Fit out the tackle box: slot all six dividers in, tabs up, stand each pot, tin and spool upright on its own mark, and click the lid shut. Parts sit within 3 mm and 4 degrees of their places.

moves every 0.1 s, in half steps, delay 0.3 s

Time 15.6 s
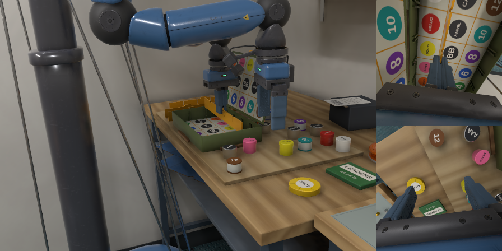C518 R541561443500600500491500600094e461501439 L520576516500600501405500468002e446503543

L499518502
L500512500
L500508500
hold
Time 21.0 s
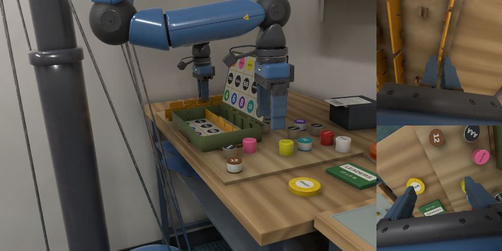C518 R541561443500600500491500600094e461501439 L509583592500600500468500595014e448503543

L500500500500500500486
hold
hold
hold
hold
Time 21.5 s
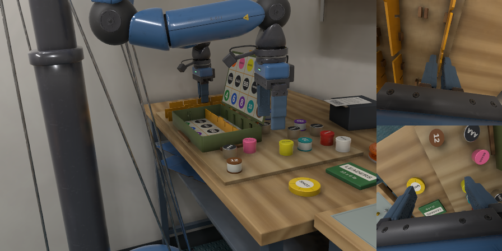C518 R541561443500600500491500600094e461501439 L509585591500600500468500595014e448503544

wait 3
L500480500
L500460500
L499452497500498500500
L498448490500494500500
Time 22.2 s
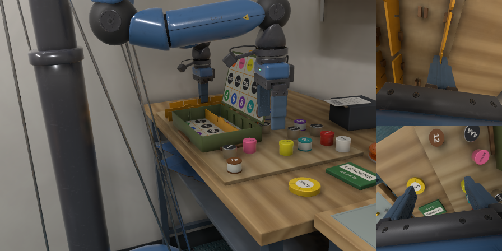C518 R541561443500600500491500600094e461501439 L509585591500600500468500595002e448503544

L499448472500486500500
L498454456499476502500
L497466446499470502500
L498476440500466500500
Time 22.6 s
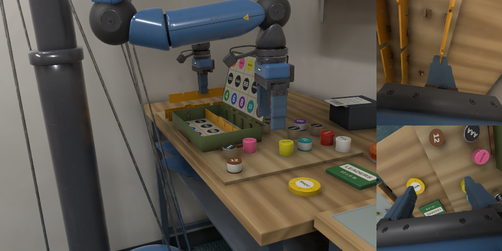C518 R541561443500600500491500600094e461501439 L509575591501600500466500594002e446503542

L497488437500466500500
L497498437498466499500
L496506439498464499500
L496510439500464500500
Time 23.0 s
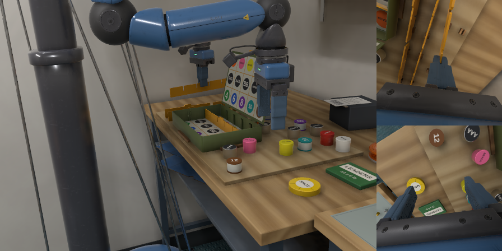C518 R541561443500600500491500600094e461501439 L508567581500600501449499586002e440503538

L497510437500464500500
L499508438501464498500
L498504440501466498500
L498500440501466498500
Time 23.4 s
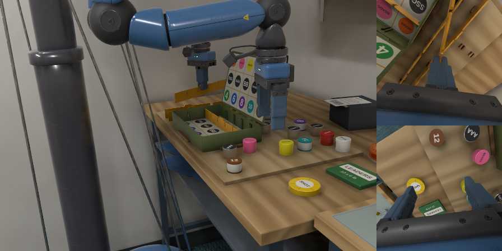C518 R541561443500600500491500600094e461501439 L508567567500600501428499570002e433502538

L499498438501464498500
L497498437501464498500
L496498439499464497500
L496498439498464499500
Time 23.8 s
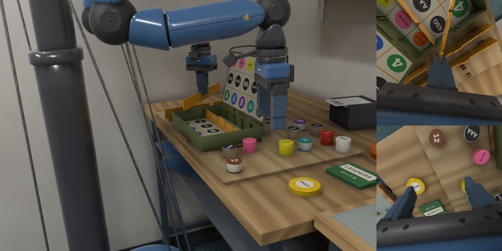C518 R541561443500600500491500600094e461501439 L507568554500600502412499548002e428501540

L497500437500464500500
L499500438500464500500
L499498438497466501500
L497496437496466500500
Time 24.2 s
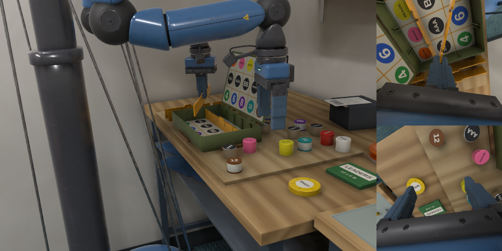C518 R541561443500600500491500600094e461501439 L507568538501600503402500519002e427501545

L497494437496464500500
L496494439496464500500
L498502449497470501500
L498512461498478499500
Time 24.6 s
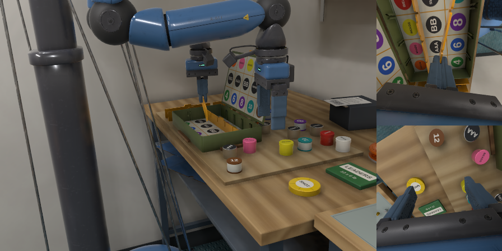C518 R541561443500600500491500600094e461501439 L506568524500600503400500493002e431501548

L500518475498486499500
L498522490
L499514497
L500504500
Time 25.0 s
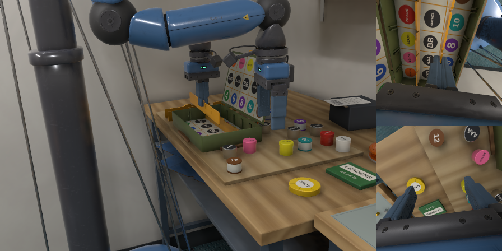C518 R541561443500600500491500600094e461501439 L506568513500600501404500471002e435502549

hold
hold
L500502500
L502506501
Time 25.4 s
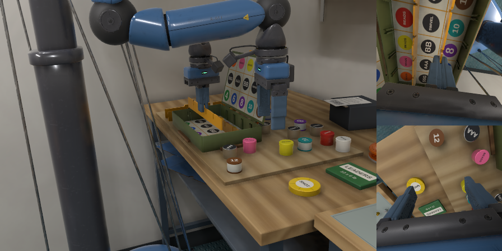C518 R541561443500600500491500600094e461501439 L506572511500600500405500468002e436502549

L502508501
L500510500
L500512500
L500514500
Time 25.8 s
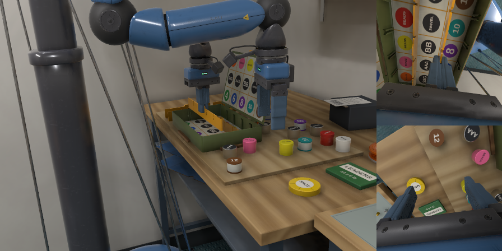C518 R541561443500600500491500600094e461501439 L506572511500600500405500468002e436502549

L500522500
L500528500
L499530502
L498530504
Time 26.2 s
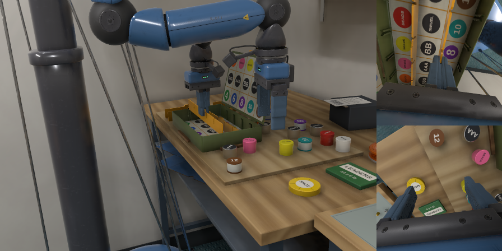C518 R541561443500600500491500600094e461501439 L506575511499600502405500468003e437502548

L498536504
L498542504
L500530504
L500532504
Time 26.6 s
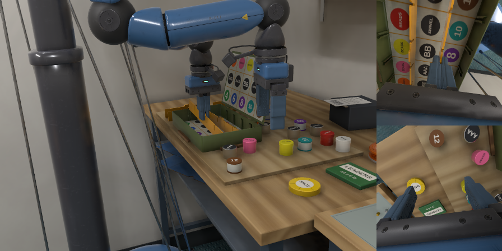C518 R540561443500600500491500600094e461501439 L506578511500600500405500469003e438502548

hold
hold
L500516504
L498500504
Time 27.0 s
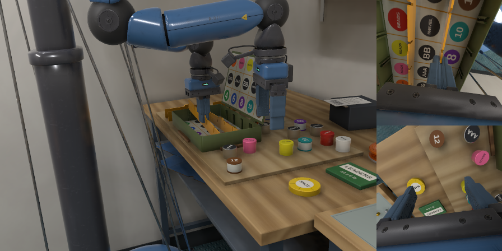C518 R540561443500600500491500600094e461501439 L506580511500600501405500468003e438502548

L498482504
L499464502
L500460500
L500466500
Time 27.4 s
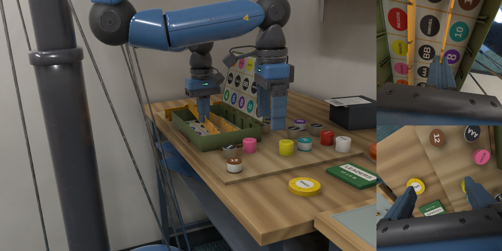C518 R541561443500600500491500600094e461501439 L506579511500600501405500469003e438503548

L500482500
L500496500
hold
L500500500
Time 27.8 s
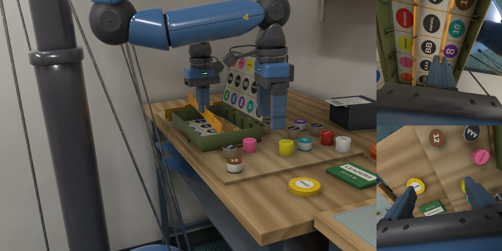C518 R541561443500600500491500600094e461501439 L506572511500600500405500468003e436502549

hold
L498502499496500498500
L499506497495500497500
L501508498492500498500
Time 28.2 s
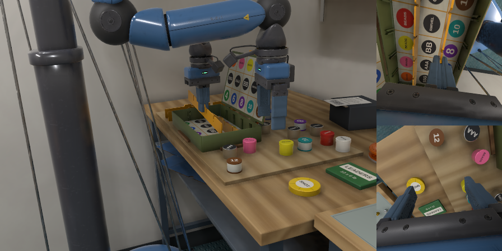C518 R541561443500600500491500600094e461501439 L506572511500600500405500468003e436502549

L501510498490500497500
L501510498490500497500
L499506497
L500502500496500498500
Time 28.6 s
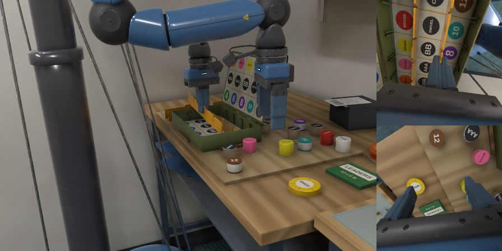C518 R541561443500600500491500600094e461501439 L506573511501600496405500468003e435502549

hold
L500500500500500500500
hold
hold
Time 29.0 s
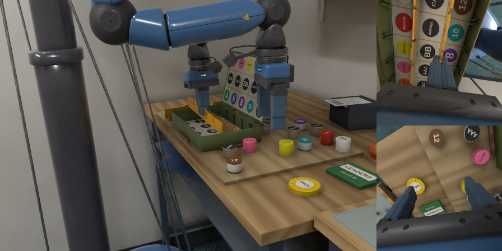C518 R541561443500600500491500600094e461501439 L506574511503600491405500468003e433502549

hold
L498502499
L498502499498500499500
L500504500496500498500
L500506500496500498500
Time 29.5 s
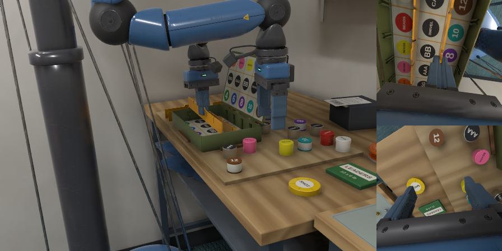C518 R541561443500600500491500600094e461501439 L506574511503600492405500468003e433502549

L500506500496500500500
L500506500
L500510500498500499500
L500514500
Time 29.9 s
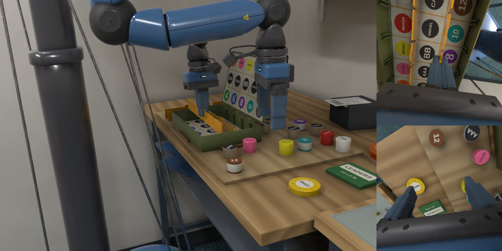C518 R541561443500600500491500600094e461501439 L506575511504599489405500468003e432502550

L500518500498500499500
L500522500
L500524500
L500522500
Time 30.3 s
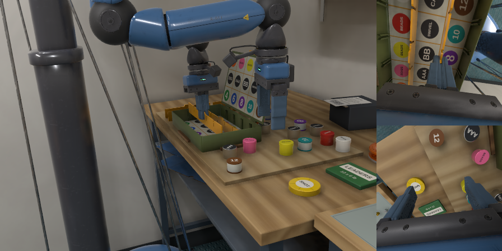C518 R541561443500600500491500600094e461501439 L506578511504599488405500468003e432502549

L500518500
L500512500
L500508500
hold
